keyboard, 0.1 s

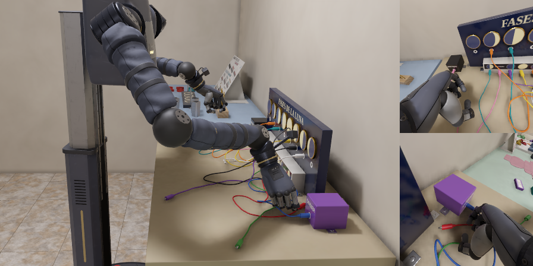R 274 540 1054, 30 93 22, 27 14 -95, 12, tips 17 28 106, 17 67 108, 6 43 74, -10 40 66, -22 39 59. L 84 419 1633, 20 94 -27, -81 0 -59, 10, tips 17 -29 106, 18 -65 108, 6 -44 74, -10 -40 66, -22 -39 59. Base. Camera 558, 1 30 96, 100 -2 0

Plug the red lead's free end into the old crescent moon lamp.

R> d1 f4
